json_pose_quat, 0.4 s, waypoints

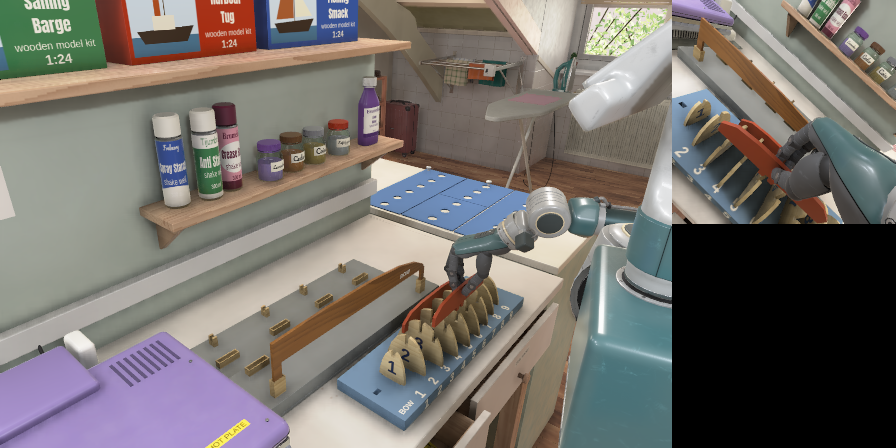R 304 -360 154, 13 5 -99, 99 -1 13, 0, tips 17 38 124, 21 55 126, 4 52 125, -13 48 122, -28 60 109. Base. Camera 146 503 686, 41 -81 -42, -89 -45 0
{"arm": {"position": [0.304, -0.360, 0.154], "rotation": [0.027, 0.707, 0.704, 0.064], "gripper": 0.000, "thumb": [0.017, 0.038, 0.124], "index": [0.021, 0.055, 0.126], "middle": [0.004, 0.052, 0.125], "ring": [-0.013, 0.048, 0.122], "little": [-0.028, 0.060, 0.109]}, "base": [0.000, 0.000, 0.000]}

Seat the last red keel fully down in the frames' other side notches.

{"arm": {"position": [0.305, -0.360, 0.144], "rotation": [0.032, 0.717, 0.694, 0.059], "thumb": [0.018, 0.058, 0.115], "index": [0.020, 0.042, 0.121], "middle": [0.004, 0.047, 0.122], "ring": [-0.012, 0.046, 0.120], "little": [-0.028, 0.059, 0.109]}}
